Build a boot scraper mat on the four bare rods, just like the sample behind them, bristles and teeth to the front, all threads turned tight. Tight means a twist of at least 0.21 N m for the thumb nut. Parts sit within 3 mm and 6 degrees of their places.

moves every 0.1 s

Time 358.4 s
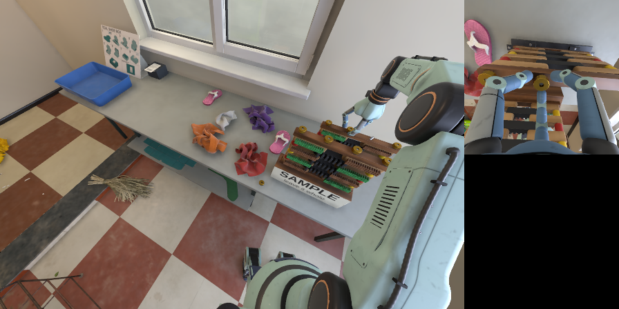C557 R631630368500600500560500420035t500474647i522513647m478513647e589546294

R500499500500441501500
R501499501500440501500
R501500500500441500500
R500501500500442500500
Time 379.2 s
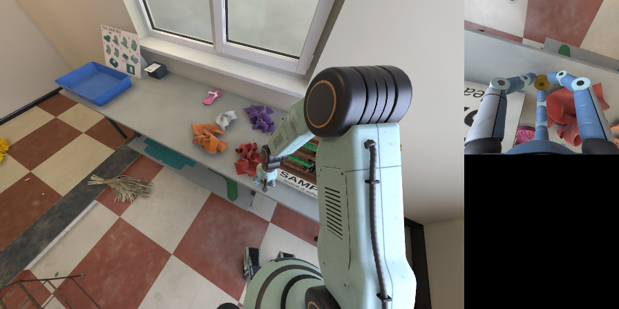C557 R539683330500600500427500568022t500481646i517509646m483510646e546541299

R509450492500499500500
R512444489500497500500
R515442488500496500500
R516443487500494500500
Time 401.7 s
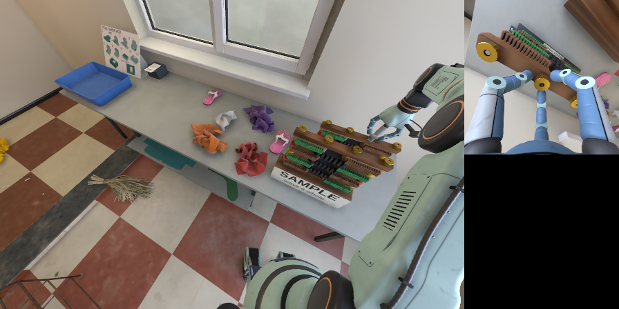C557 R650630357500600500404500530034t500475647i522512647m478512647e598548290

R500500500500442500500t500506500i495497500m505497500
R500500500500442501500i491495500m509495500
R500500500500445501500t500506500i496498500m505498500
R500500500500465500500t500501500i498499500
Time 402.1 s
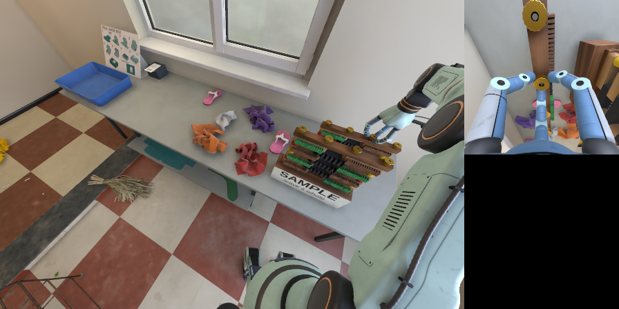C557 R650630357500600500416500446024t500480647i517510647m482509647e599548290

Rt500504498i496497497m505498497
R500500500500498500500t500507496i492494495m509496495
Rt500510496i489492494m512494494
Ri490493495
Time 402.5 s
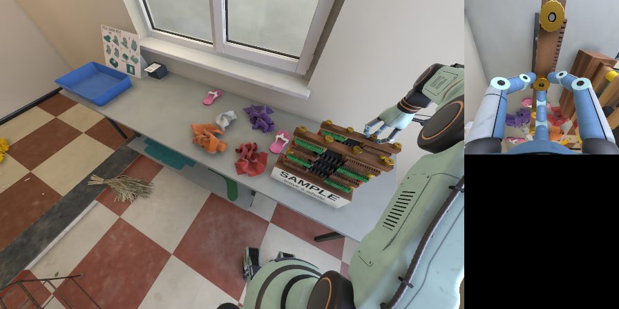C557 R650630357500600500422500438022t500481646i516510646m483509646e599548290

Rt500508497
hold
hold
R500498499
hold
R500499500
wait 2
R500499500500525500500
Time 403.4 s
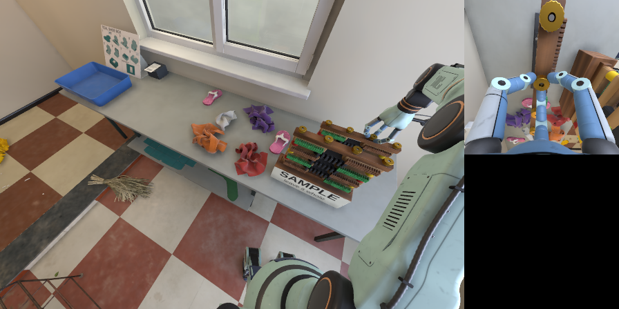C557 R650630357500600500422500438022t500481646i516510646m483509646e598548290

R500499500500550499500i491492495m512495495
R500499499500559499500
R500499499500559500500
R500499499500559500500
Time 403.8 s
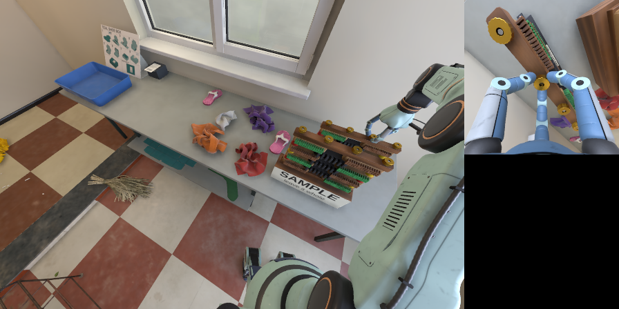C557 R650630357500600500401500514022t500481647i517508646m484510646e598548290

R500499499500560500500t500508496i489495495m510493495
R500499499500559500500
R500499499500559500500
R500499500500559500500
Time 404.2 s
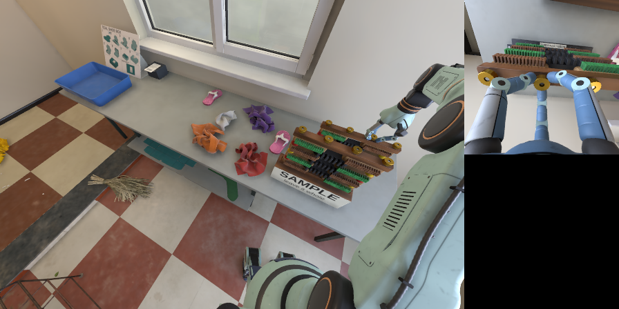C557 R650630357500600500449500586022t500481646i517509646m484510646e598548290

R500499500500559500500
R500499500500559500500
R500499500500559500500
R500499500500559500500m509493495
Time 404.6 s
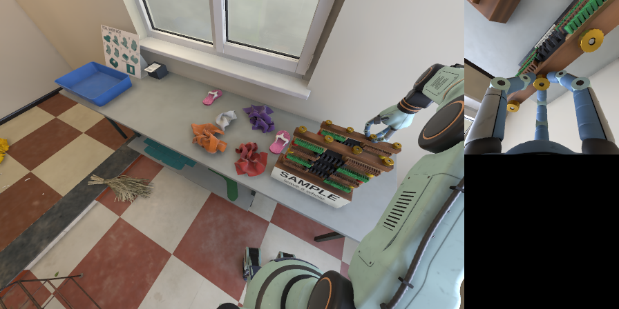C557 R650630357500600500536500593022t500481646i517509646m484510646e598548290

R500499500500559500500
R500499500499559500500
R500499500499558499500
R500499500500558499500
